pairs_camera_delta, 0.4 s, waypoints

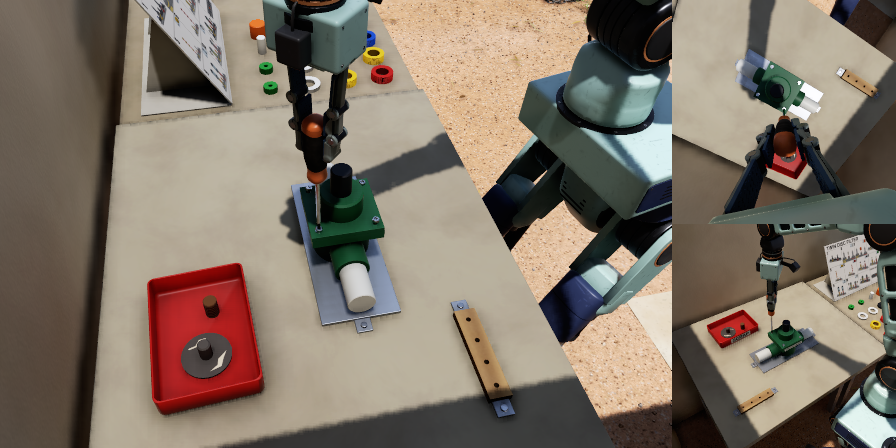R -23 -107 711, -1 67 74, 83 42 -37, 28. Base. Camera 717, 1 -67 -74

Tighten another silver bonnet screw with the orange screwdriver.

position x=-1 y=-5 z=-4 rotation rx=+0.6 ry=-23.1 rz=-26.0 grip=-28 | base forward=+0 left=+0 turn_left=+0.0
